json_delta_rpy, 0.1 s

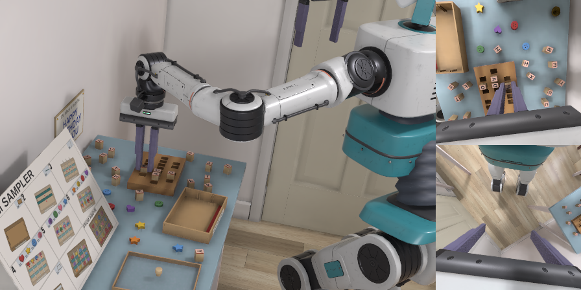R 372 20 295, 0 0 -100, 0 100 0, 128. L 337 573 36, 0 0 -100, 69 72 0, 17. Base. Camera -838 1317 817, 69 -57 -45, -58 -80 12

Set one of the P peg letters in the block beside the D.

{"left": {"grip": 0.22}}
